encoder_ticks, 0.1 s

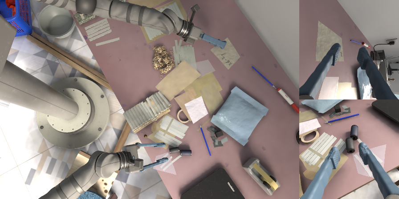R joints 40 40 -68 95 14 -39 -111, 666 -138 794, 80 32 -50, 37 -93 0, 42. L joints 31 21 -14 63 24 -27 -104, 809 361 821, 93 1 -37, 33 -48 81, 38. Camera 615 -126 1750, -4 19 -98, 98 21 0
2504,2502,1273,3125,2208,1604,782,42,2402,2283,1883,2768,2318,1745,868,38

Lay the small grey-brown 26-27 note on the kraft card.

2504,2502,1273,3126,2208,1604,782,42,2438,2343,1780,2757,2399,1722,802,38
